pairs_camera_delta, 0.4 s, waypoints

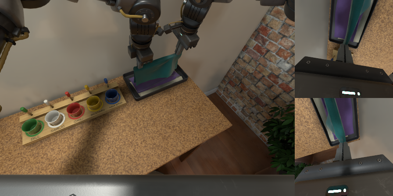R 141 -213 652, -10 39 91, -45 -84 31, 2. L -32 -141 605, -9 39 92, 43 84 -32, 2. Base. Head 0 56. Camera 1441, 0 -56 -83

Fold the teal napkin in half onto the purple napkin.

R: position x=+18 y=+31 z=-17 rotation rx=-7.1 ry=+3.4 rz=-1.9 grip=-2 | L: position x=+17 y=+32 z=-18 rotation rx=-7.4 ry=+2.7 rz=-2.4 grip=-1 | base forward=+0 left=+0 turn_left=+0.0 | head pan=+0.1 tilt=+0.0
